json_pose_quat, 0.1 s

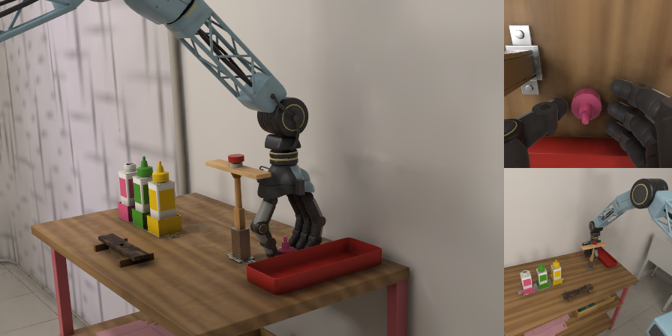R 863 96 29, -2 -1 -100, 100 9 -2, 51, tips 0 -38 176, 30 36 178, 0 36 178, -30 36 178. Camera 165 -1229 516, 42 88 -21, 90 -44 -5
{"arm": {"position": [0.863, 0.096, 0.029], "rotation": [0.003, -0.675, -0.738, 0.009], "gripper": 0.051, "thumb": [0.000, -0.038, 0.176], "index": [0.030, 0.036, 0.178], "middle": [0.000, 0.036, 0.178], "ring": [-0.030, 0.036, 0.178]}}

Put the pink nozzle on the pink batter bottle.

{"arm": {"position": [0.861, 0.096, 0.025], "gripper": 0.049, "thumb": [0.000, -0.037, 0.176], "middle": [0.000, 0.035, 0.178]}}
